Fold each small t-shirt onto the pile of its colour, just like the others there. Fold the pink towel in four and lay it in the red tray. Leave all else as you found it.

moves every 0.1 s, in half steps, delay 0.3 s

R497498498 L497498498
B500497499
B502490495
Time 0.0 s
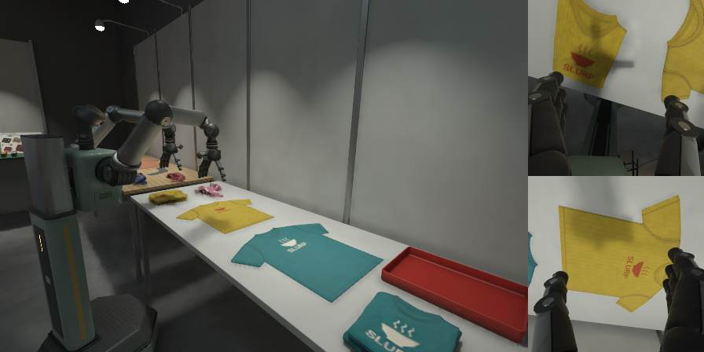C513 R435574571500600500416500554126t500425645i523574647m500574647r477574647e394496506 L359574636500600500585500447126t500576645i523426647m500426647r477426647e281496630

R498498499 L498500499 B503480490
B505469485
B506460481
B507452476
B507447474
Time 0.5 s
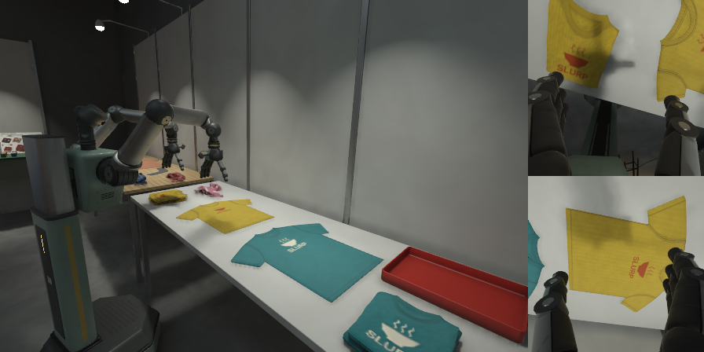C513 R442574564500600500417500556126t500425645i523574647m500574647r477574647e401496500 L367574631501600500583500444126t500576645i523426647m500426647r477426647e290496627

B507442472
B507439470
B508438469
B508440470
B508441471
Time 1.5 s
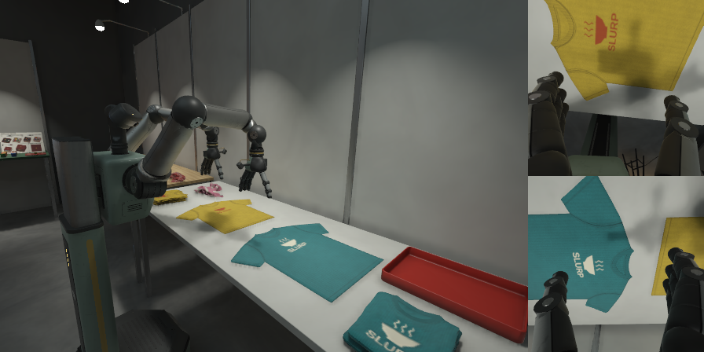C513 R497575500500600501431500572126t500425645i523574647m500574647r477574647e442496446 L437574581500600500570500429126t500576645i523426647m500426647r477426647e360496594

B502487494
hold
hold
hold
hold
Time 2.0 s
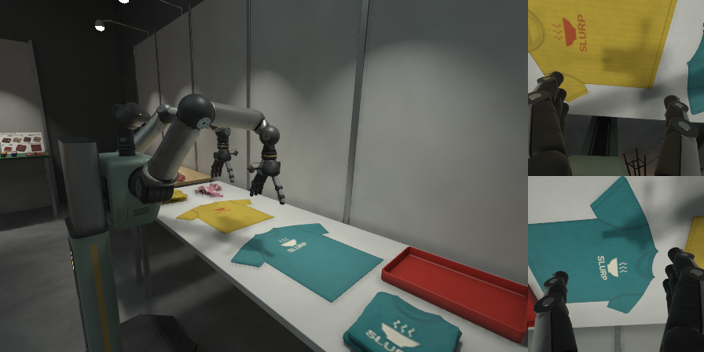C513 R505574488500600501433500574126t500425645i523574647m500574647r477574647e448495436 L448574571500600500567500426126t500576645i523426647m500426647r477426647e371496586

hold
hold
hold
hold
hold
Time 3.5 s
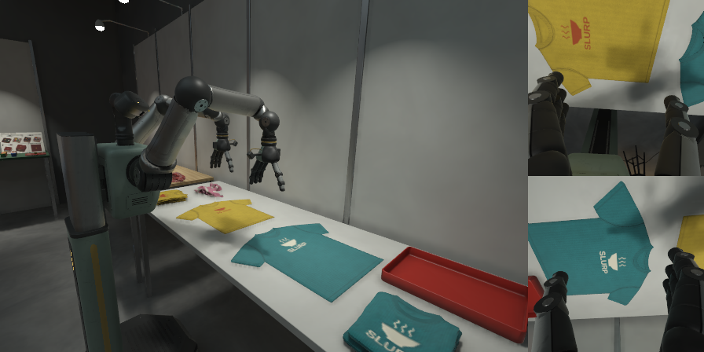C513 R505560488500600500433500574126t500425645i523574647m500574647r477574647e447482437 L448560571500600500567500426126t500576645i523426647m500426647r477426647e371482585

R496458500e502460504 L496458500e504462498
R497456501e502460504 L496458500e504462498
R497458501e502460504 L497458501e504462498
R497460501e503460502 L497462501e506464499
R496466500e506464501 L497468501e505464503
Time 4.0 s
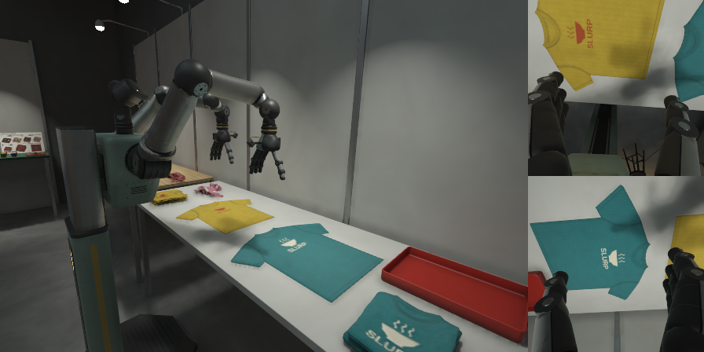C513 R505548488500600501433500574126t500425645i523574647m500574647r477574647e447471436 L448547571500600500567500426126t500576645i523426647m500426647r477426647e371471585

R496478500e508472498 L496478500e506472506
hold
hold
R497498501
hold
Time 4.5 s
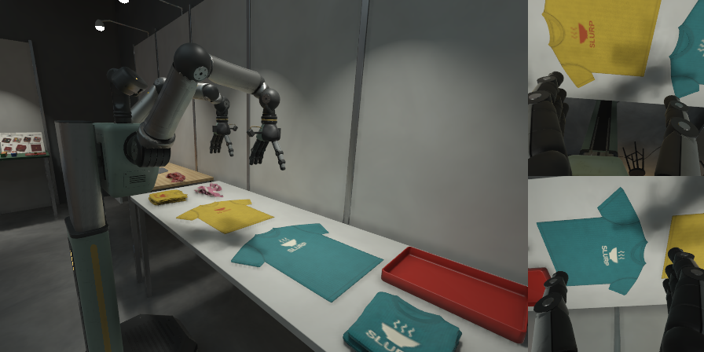C513 R505542488500600500433500574126t500425645i523574647m500574647r477574647e448463436 L448542571500600500567500426126t500576645i523426647m500426647r477426647e372463586

hold
L495500516500494500500t500497500i500503500m500503500r500503500
L494502532500486500500t500494500i500506500m500506500r500506500
L493506550500478500500t500491500i500509500m500509500r500509500e492500514
L491510560500474500500t500490500i500509500m500509500r500509500e489500517
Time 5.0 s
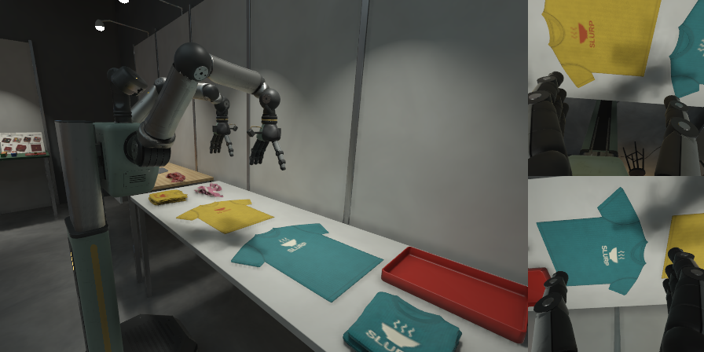C513 R505542488500600500433500574126t500425645i523574647m500574647r477574647e448463436 L448542572500600500568500427126t500575645i523427647m500427647r477427647e371463587

L490512565500472500500t500490500i500510500m500510500r500510500
L490516565500470500500t500492500i500510500m500510500r500510500
L490520562501470498500t500494500i500511500m500511500r500511500
L489524559501470498500t500494500i500511500m500511500r500511500
L490528557500470500500t500494500i500511500m500511500r500511500
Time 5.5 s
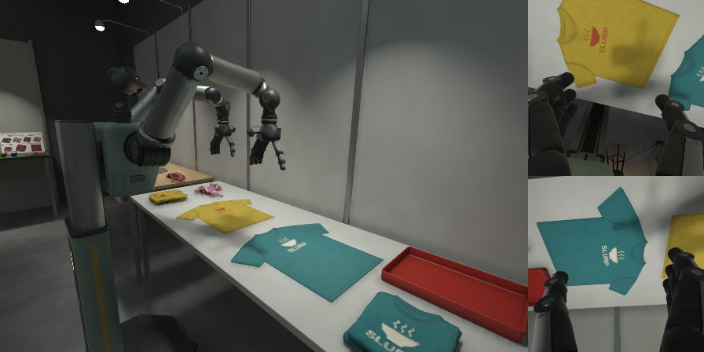C513 R505542488500600500433500574126t500425645i523574647m500574647r477574647e448463436 L446546589500600500586500448099t500560646i523444647m500444647r477444647e369465593

L491530556500472500500t500493500i500511500m500511500r500511500
L491532556500472500500t500492499i500511500m500511500r500511500
L489534555500470500500t500491499i500512500m500512500r500512500
L490536553501470498500t500490500i500510500m500510500r500510500
L490538550501472498500t500490500i500505500m500505500r500505500
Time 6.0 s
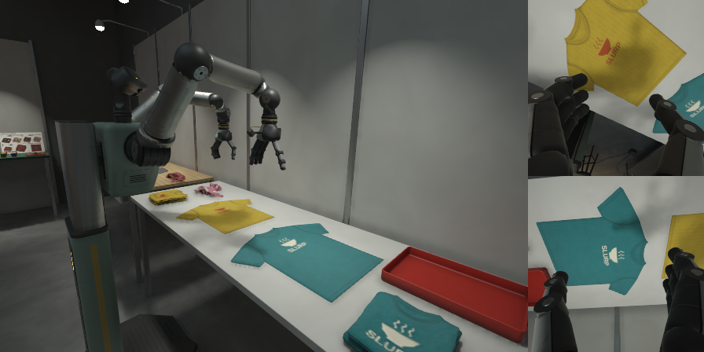C513 R505542488500600500433500574126t500425645i523574647m500574647r477574647e448463436 L445553603500600500596500471076t500553646i523459647m500459647r477459647e368470603

L490538550500470500500t500490500i500504500m500504500r500504500
L490540550500470500500t500490500
L489544547502470501500t500499500i500501500m500501500r500501500
L489546545500472500500t500494499i500504499m500504499r500504499
L490546543501472498500t500498500i500501500m500501500r500501500
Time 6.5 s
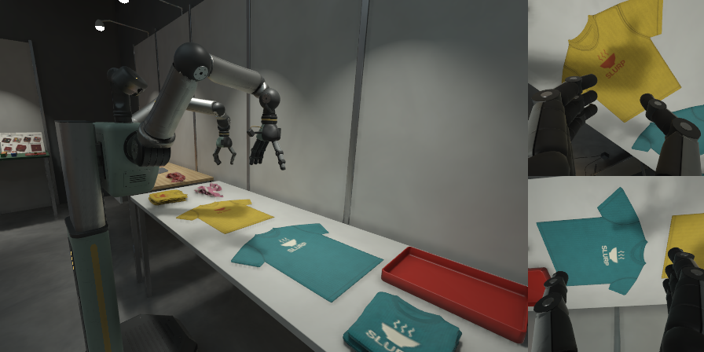C513 R505542488500600500433500574126t500425645i523574647m500574647r477574647e448463436 L443564617500600500600500499053t500539645i523468647m500468647r477468647e368478611

L490546543501470498500t500495500
L491546541500470500500t500495500i500502500m500502500r500502500
L489548540500470500500t500489498i500505499m500505499r500505499
L488550538500472500500t500498500i500499500m500499500r500499500
L488554538500472500500t500501500
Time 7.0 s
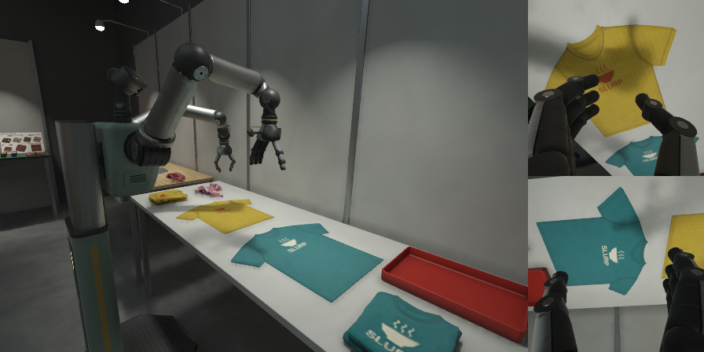C513 R505542488500600500433500574126t500425645i523574647m500574647r477574647e448463436 L441579630500600500596500529045t500533645i523471647m500471647r477471647e368487618

L489562536500470500500
L490566534501470498500
L490572531501470498500
L489574529500472500500
L488564523500478500500
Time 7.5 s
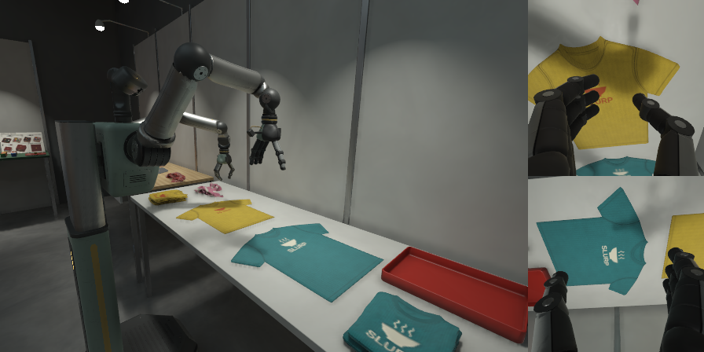C513 R505542488500600500433500574126t500425645i523574647m500574647r477574647e448463436 L439594639500600500586500552045t500532645i523470647m500470647r477470647e368499624

L492544516501484498500
L496522507501492498500
hold
hold
L497498501500500500500
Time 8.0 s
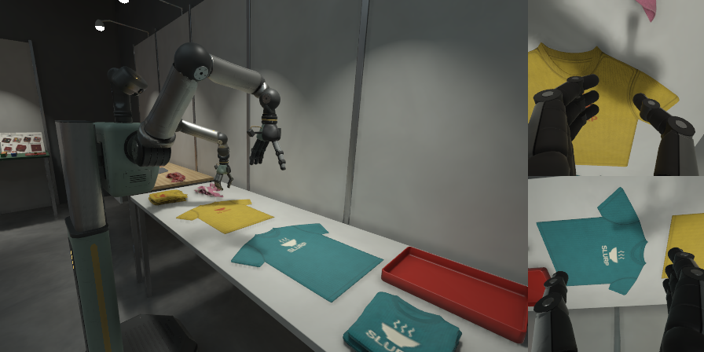C513 R505542488500600500433500574126t500425645i523574647m500574647r477574647e448463436 L437608645500600500575500566045t500532645i523469647m500469647r477469647e369509627

L497498501
hold
R497498498
R498498492502500501500
R501500487504500500500
R503502480508500503500
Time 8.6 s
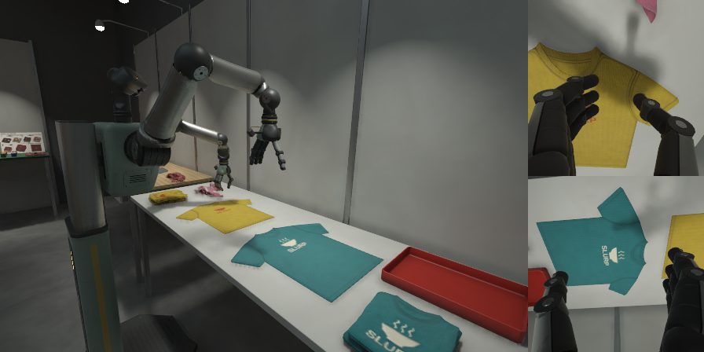C513 R505542488500600500433500574126t500425645i523574647m500574647r477574647e448463435 L437608645500600500575500567045t500532645i523469647m500469647r477469647e369509627

R504504474510500504500
R505508470512502503500
R506512468515500502500
R506518464516498505500
R504524463517498506500
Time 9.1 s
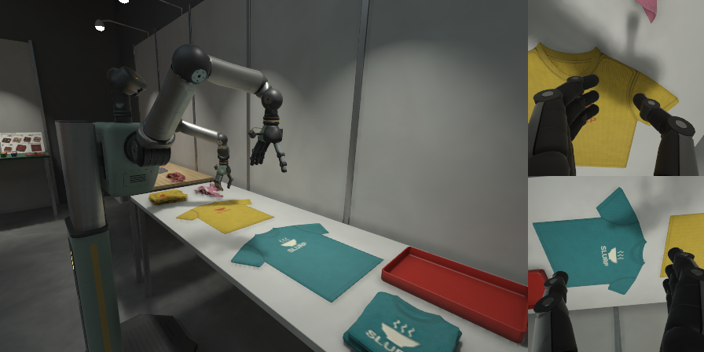C513 R506543483498600507433494574126t500425645i523574647m500574647r477574647e448467428 L437608645500600500575500566045t500532645i523469647m500469647r477469647e369509627

R503530464520498506500
R501538468524496508500
R500546474526492507500
R498554485526490507500
R494560494526488507500e518578464
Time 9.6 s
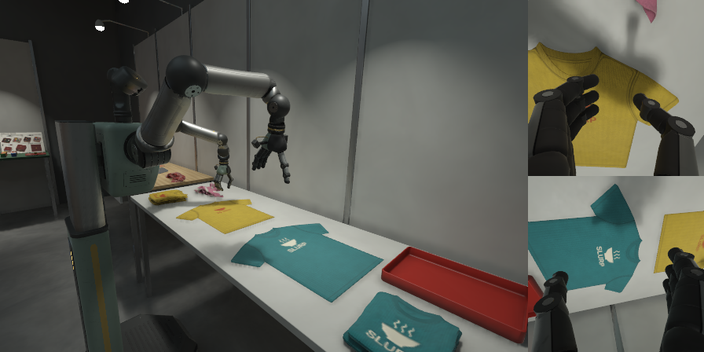C513 R508551473491596526433475570126t500425645i523574647m500574647r477574647e448480414 L437608645500600500575500566045t500532645i523469647m500469647r477469647e369509627

R490566508529484506500e523590467
R488570523531482507500e527594476
R483572539532478506500e531596489
R479572556532474506500e538600500
R475570574533470504500e544596516
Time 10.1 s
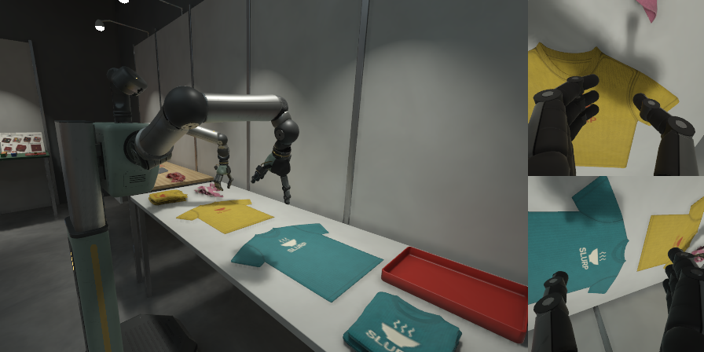C513 R507569474480585549427453551126t500425645i523574647m500574647r477574647e452502404 L437608645500600500575500566045t500532645i523469647m500469647r477469647e369509627

R470566590531468503500e549594531
R468562600529468502500e549594542
R464558610525470502500e557588557
R466552615519472500500e554574572
R462548620513470499500e558558588
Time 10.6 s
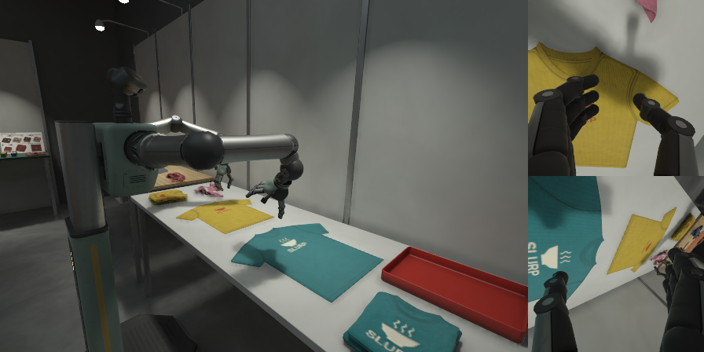C513 R500588496460566563421440513126t500425645i523574647m500574647r477574647e464527409 L437608645500600500575500566045t500532645i523469647m500469647r477469647e369509627

R462544618508472498500e555544596
R458536620505470496500e553532608
R457530614503470492500e549512611
R458520608500468486500e539500614
R459514599497468482500e536488617
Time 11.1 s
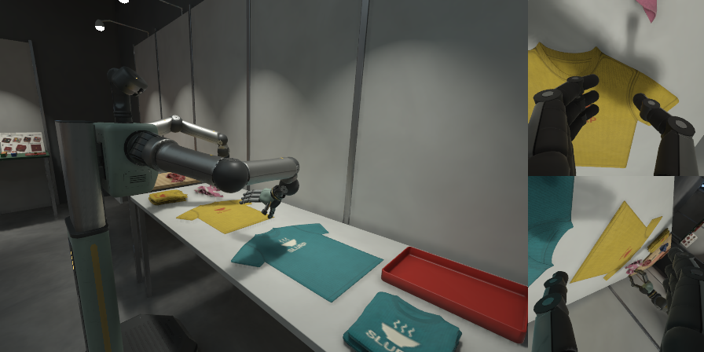C513 R490601528443560557421441483126t500425645i523574647m500574647r477574647e478542433 L437608645500600500575500566045t500532645i523469647m500469647r477469647e369509627

R463512590497468479500e529474615
R471506581494468475500e518466615
R478502573494470472500e513456612
R485500561492472471500e504448604
R495496553490474468500e498442600
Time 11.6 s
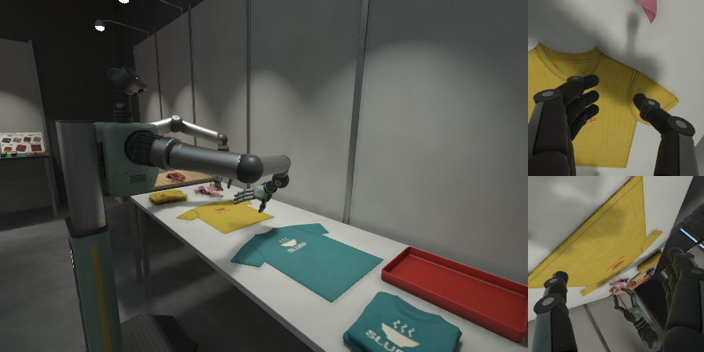C513 R480606554439571536421454459126t500425645i523574647m500574647r477574647e487537463 L437608645500600500575500566045t500532645i523469647m500469647r477469647e368508627

R506492546488478466500e490440595
R515490540488480466500e485444588
R522486533490482468500e479446579
R528482527491486466500e474446571
R531478522491488466500e472448563
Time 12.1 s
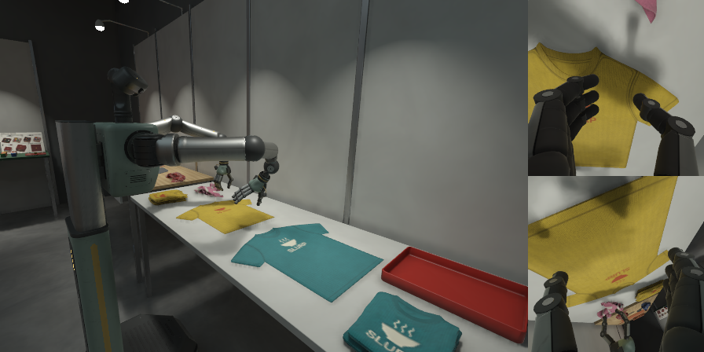C513 R481606567454587518422470446126t500425645i523574647m500574647r477574647e485522487 L437608645500600500575500566045t500532645i523469647m500469647r477469647e368508627

R532476520491490469500e470454559
R532474517492492471500e470458552
R529472514494492475500e472464544
R527472510495492478500e475470536
R524476508496496481500e478478531
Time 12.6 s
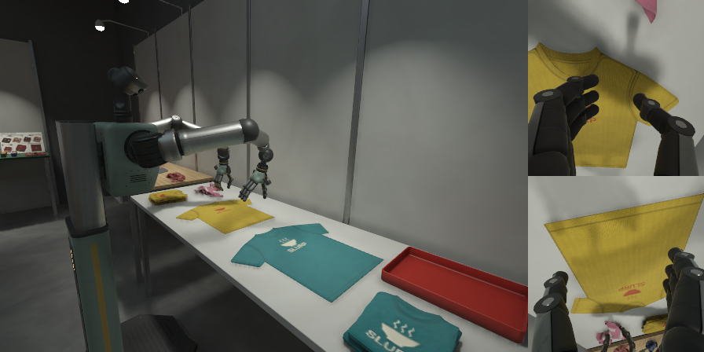C513 R490601574481598505423488438126t500425645i523574647m500574647r477574647e479508502 L437608645500600500575500566045t500532645i523469647m500469647r477469647e368509627

R517480506496498483500e481484526
R511484505497498489500e485488521
R509490501499498494500
R503494499
hold
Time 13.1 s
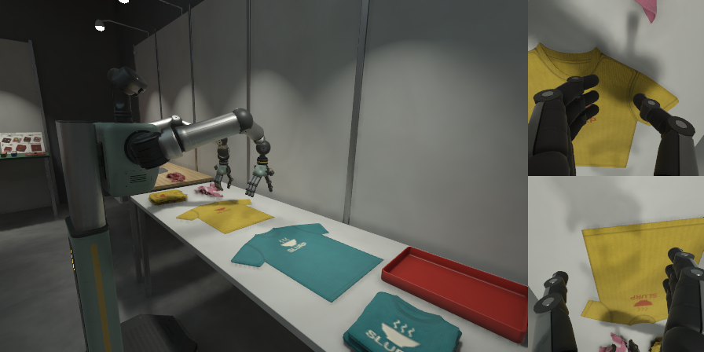C513 R498594577499600500425499434126t500425645i523574647m500574647r477574647e474501508 L437608645500600500575500566045t500532645i523469647m500469647r477469647e368509627

hold
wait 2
R496498495
hold
hold
R497498498
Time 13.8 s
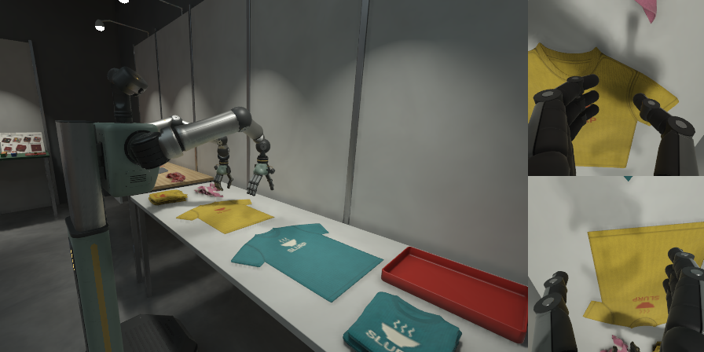C513 R498593577500600500425500433126t500425645i523574647m500574647r477574647e473501508 L437608645500600500575500566045t500532645i523469647m500469647r477469647e368508627

hold
Rt500501500i500499500m500499500r500499500
R497504498t500504500i500496500m500496500r500496500 L497500498
R498510496t500507500i500493500m500492500r500492500 L497504498
R498518496t500510500i500491500m500491500r500491500 L499510497
R498526496t500510500i500490500m500490500r500490500 L499514497
R498530496t500509500i500489500m500490500r500490500 L497516498
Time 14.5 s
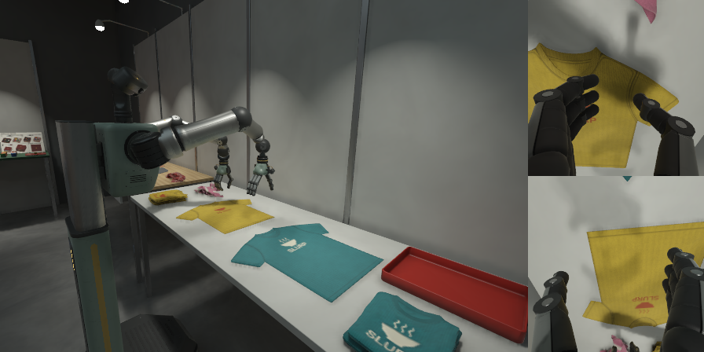C513 R498594577500600500425500433125t500427645i523571647m500570647r477570647e474501507 L437609645500600500575500566045t500532645i523469647m500469647r477469647e368509627

R499530497t500507499i500490499m500489499r500489499 L497514498
R499528497t500506499i500489499m500489499r500489499 L497514498
R498528496t500506500i500489500m500489500r500489500 L498516496
R498528496t500507499i500489500m500490500r500490500 L498516496
R498530496t500508499i500489500m500489500r500489500 L499514497
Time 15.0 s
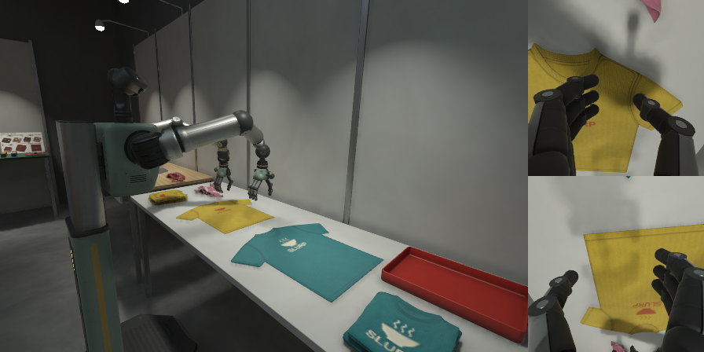C513 R498602576500600500425500433096t500441645i523554647m500554647r477554647e475506508 L437613645500600500575500566045t500532645i523469647m500469647r477469647e369511628

R499528497501500498500t500509500i500489500m500489500r500489500 L498514499
R498528496t500510500i500489500m500488500r500488500 L497516498
R498530496t500510500i500495500m500495500r500495500 L497516498
R498530496t500510500i500495500m500495500r500495500 L497514498
R498528496t500510500 L498514496
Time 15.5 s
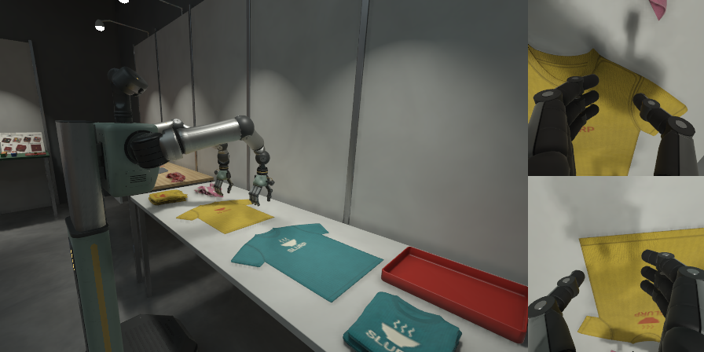C513 R498610576500600500425500433070t500450645i523538646m500538646r477538646e476510508 L437617645500600500575500566045t500532645i523469647m500469647r477469647e370514628

R498528499t500506500i500499500m500499500r500500501 L498514496
R498528499t500505500i500496500m500496500r500496500 L497516498
R498530496t500501500i500499500m500499500r500499500 L497516498
R498528496t500503500 L498516499
R498528496t500505499i500498499m500498499r500498499 L499514497
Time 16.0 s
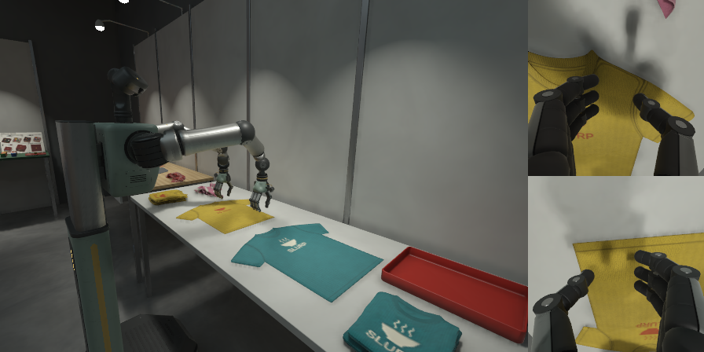C513 R498618576500600500425500433052t500463645i523532647m500532647r477533647e477515509 L437622644500600500575500566045t500532645i523469647m500469647r477469647e370517628

R499522497t500512498i500494499m500494499r500494499 L498512496e510518495
R498516499t500501500i500501500m500501500r500501500 L497508498e507520497
R497508498t500499501 Le503518499
R497502498t500497501 L497500498
hold
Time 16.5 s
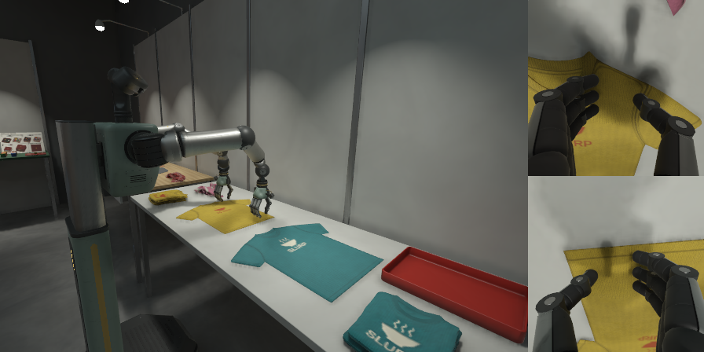C513 R498626575500600500425500433040t500470644i523528646m500528646r477528646e477519510 L436627644500600500575500566045t500532645i523469647m500469647r477469647e371520628

hold
hold
hold
hold
L497496498
hold
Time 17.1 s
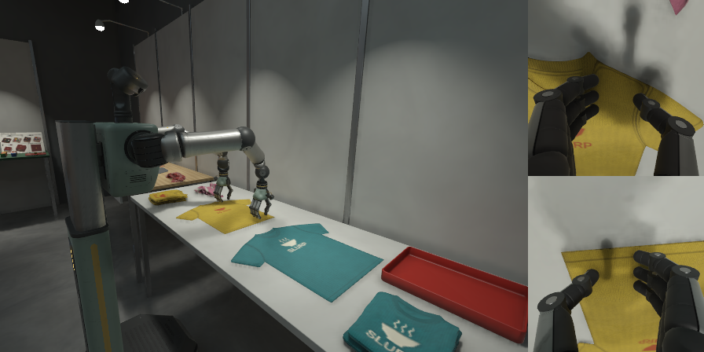C513 R498627575500600500425500433045t500468645i523531646m500531646r477531647e477520510 L436627644500600500575500566045t500532645i523469647m500469647r477469647e370521629

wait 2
R499500497 L497500498
R499502497 L497502498
R498504499 L498504499
R498504499 L498506499
R498504499 L499506497
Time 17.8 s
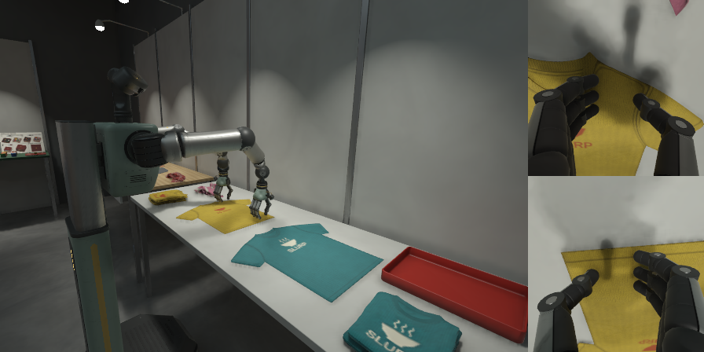C513 R498627575500600500425500433045t500468645i523531646m500531646r477531647e477520510 L436627644500600500575500566045t500532645i523469647m500469647r477469647e370521629

R498504499 L498504499
R497504498 L498504499
R498506496 L497504498
R498506496 L497504498
R498504499 L498504499
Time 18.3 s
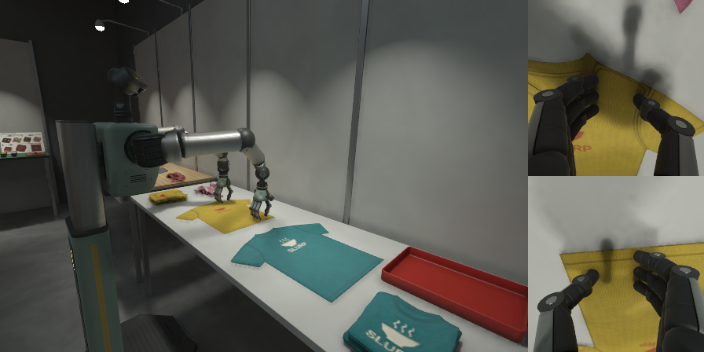C513 R498629575500600500425500433045t500468645i523531646m500531646r477531647e477521511 L436629644500600500575500566045t500532645i523469647m500469647r477469647e370523628

R498504499 L498504499
R498506499 L497506498
R499506497
hold
Ri500500501 L498506499
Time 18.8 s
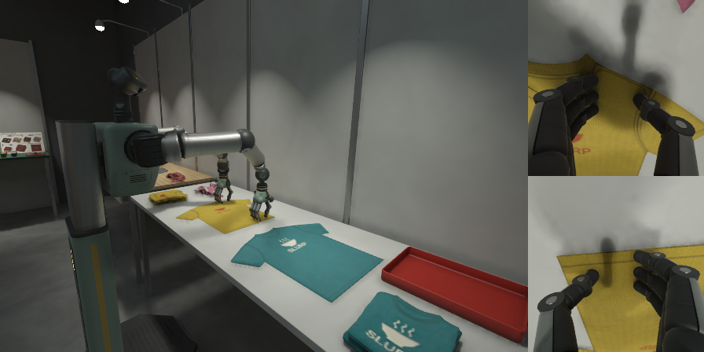C513 R498630575500600500425500433045t500468645i523531646m500531646r477531646e477522511 L436630644500600500575500567045t500532645i523469647m500469647r477469647e371523628

Rt500499500 Li500499500m500499500
Rm500500501
Lr500499500
R498504499
Lt500501501
hold
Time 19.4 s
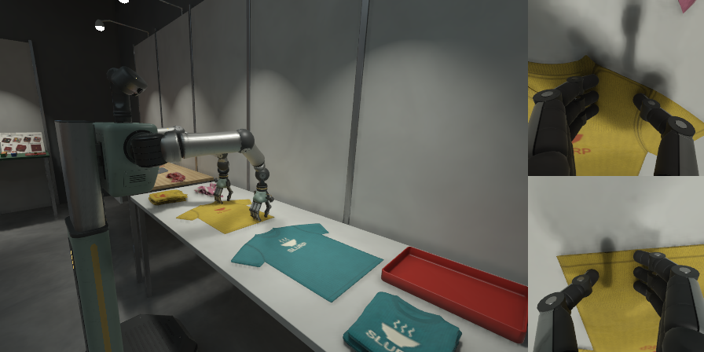C513 R498630575500600500425500433045t500468645i523531646m500531647r477531646e476522511 L436630644500600500575500566045t500532645i523469646m500469646r477469646e371524628

hold
Rt500502500i500497500m500497500r500497500 Lt500498500i500502500m500502500r500502500
Rt500505500i500495500m500494500r500495500 Lt500495500i500505500m500505500r500505500
R499504497
R499504497t500505500i500495500m500494500r500495500 Lt500495500i500505500m500505500r500505500
Rt500505500i500495500m500494500r500495500 Lt500495500i500505500m500505500r500505500
Rt500505500i500495500m500495500r500495500 Lt500495500r500505500
Rt500505500i500495500m500495500r500495500 Lt500495500i500504500m500504500r500504500
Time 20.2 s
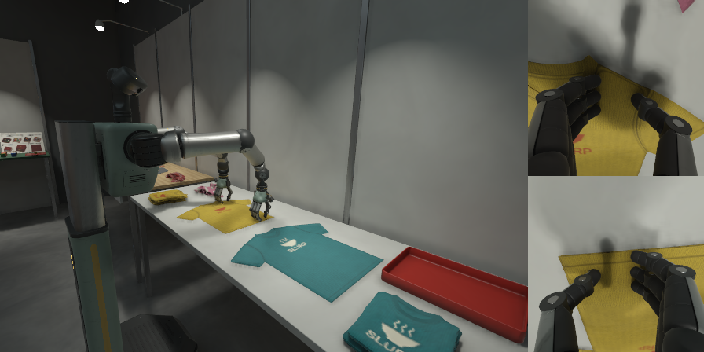C513 R498630575500600500425500433036t500471645i523526646m500525647r477526646e476522511 L436630644500600500575500566037t500529645i523473646m500473646r477473646e371523628

Rt500505500i500496500m500495500r500495500 Lt500495500i500504500m500504500r500504500
Rt500505500i500496500m500495500r500495500 Lt500495500i500504500m500504500r500504500
Rt500505500i500496500m500495500r500496500 Lt500495500i500504500m500504500r500504500
Rt500504500i500496500m500495500r500496500 Lt500495500i500504500m500504500r500504500
Rt500504500i500496500m500495500r500496500 Lt500495500i500504500m500504500r500504500
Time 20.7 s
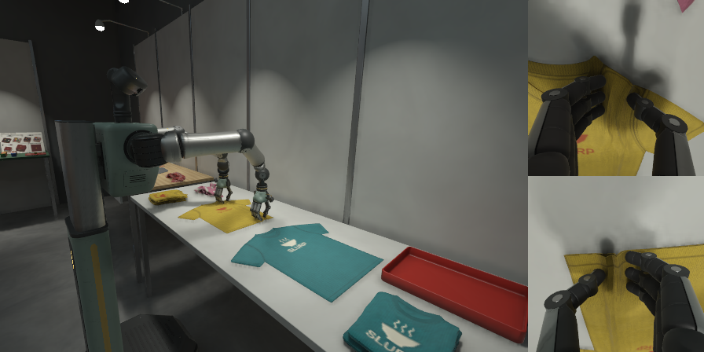C513 R498630575500600500425500433023t500478645i523520646m500518647r477519646e477522511 L436630644500600500575500566025t500522645i523479646m500479646r477479646e371523628

Rt500504500i500496501m500495500r500496500 Lt500495500i500504500m500504500r500504500
Rt500504500m500495500r500496500 Lt500495500i500504500m500504500r500504500
R499506497t500504500i500496500m500495500r500496500 Lt500496500i500504500m500504500r500504500
Rt500504500i500495500m500495500r500496500 Lt500496500i500504500m500504500r500504500
R499504497t500504500m500495500r500496500 Lt500496500i500504500m500504500r500504500
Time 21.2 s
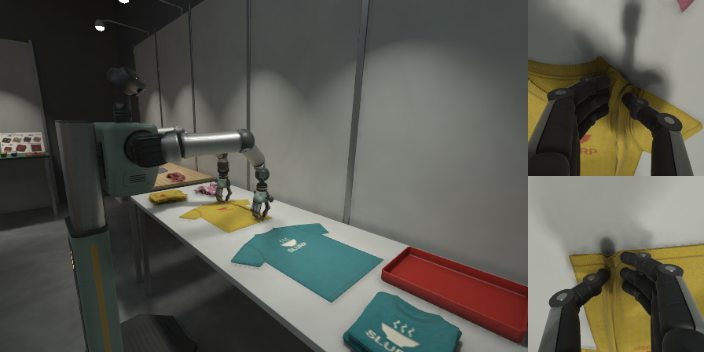C513 R498630575500600500425500433011t500483645i523514646m500512647r477513646e477522511 L436630644501600500575499566013t500516645i523485646m500485646r477485646e371523628

Rt500504500i500496500m500495499r500496500 L497506498t500496500m500504500r500504500
Rt500505500i500496500m500494499r500495500 Lt500496500i500504500m500504500r500504500
Rt500501500i500496500m500499499r500495500 Lt500496500m500504500r500504500
Ri500496500r500495500 Lt500495500i500504500m500505500r500504500
Ri500495500r500495500 Lt500501500i500504500m500505500r500505500
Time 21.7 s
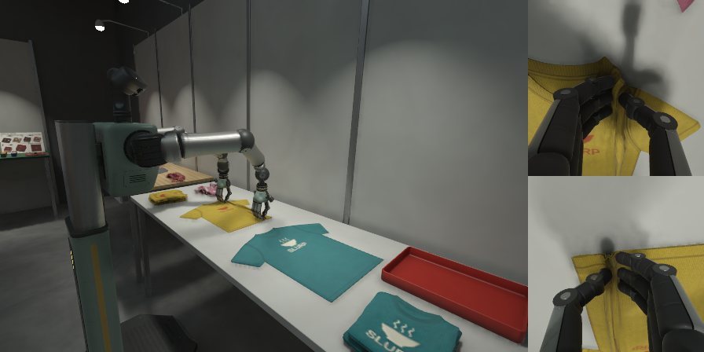C513 R498630575500600501425501433005t500486645i523508646m500509647r477507647e477522511 L436630644501600500575499566004t500511645i523491646m500490646r477490646e371523628

Ri500495500r500495500 Lt500501500i500504500m500506500r500505500
Ri500495500m500499500 Li500504500m500501499r500505500
Rt500508497i500497499m500496499r500496498 L497506498i500505500r500506499
Rt500517493i500493497m500491497r500492496 Li500505500
Rt500524488i500490494m500487495r500488494 Lt500493497i500502498m500505498
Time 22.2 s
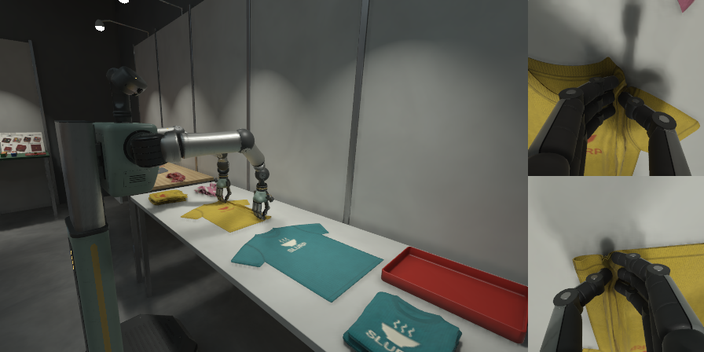C513 R498630575500600501425501433006t500485645i523503647m500509647r477503647e477522511 L436630644500600500575500566003t500512645i523495647m500492647r477495647e371523628

Rt500523488m500487494 Lt500484493i500506496m500510497r500507496
Ri500493496m500486494r500491495 Lt500477488i500509495m500514495r500511494
Lr500511494
Lt500478488i500506497
Lm500515494
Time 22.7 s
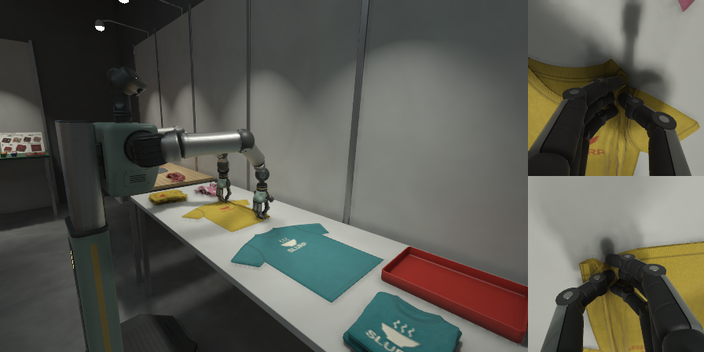C513 R498630575500600501425500433002t500490644i523495643m500510647r477497645e477522511 L436630644500600500575500566001t500510645i523501644m500491647r477498646e371523628

hold
hold
L496506500
hold
R498506496
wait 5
R499504494
hold
hold
hold
R499506497
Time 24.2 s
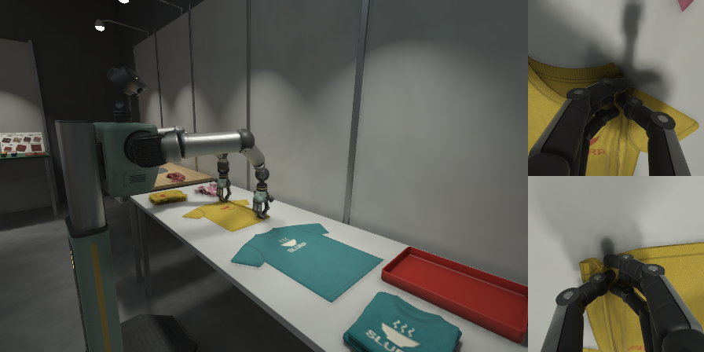C513 R498630575500600501426501433002t500490644i523494642m500510647r477496644e477522511 L436630644500600500575500566001t500510645i523506642m500491647r477499645e371523628

hold
hold
hold
R498504496
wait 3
R500498496 L496500500502498501500
R500490496499500497500 L496492500
R501478498 L497480501503500499500
R501468498502500497500 L497468501502500497500
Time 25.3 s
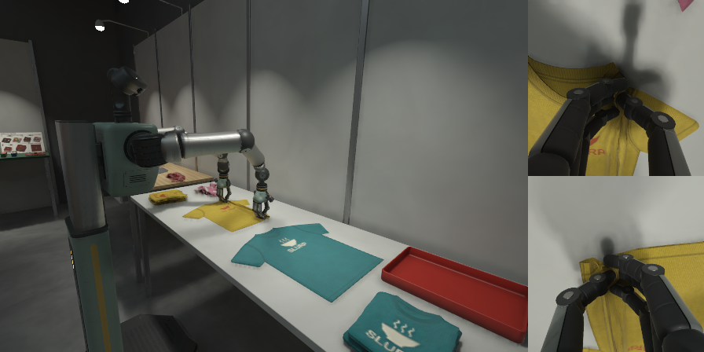C513 R498630575500600500426500433002t500491644i523494642m500510647r477496644e477522511 L436630644500600500575500567001t500509645i523506642m500491647r477499645e371523628

R501462498 L498464499502500497500
R501462498502502497500 L498464499502500497500
R501466498502502497500m500483493 L499466502504500498500
R501466498504500498500 L499466502504498498500
R501466498504500498500 L500466500502498497500
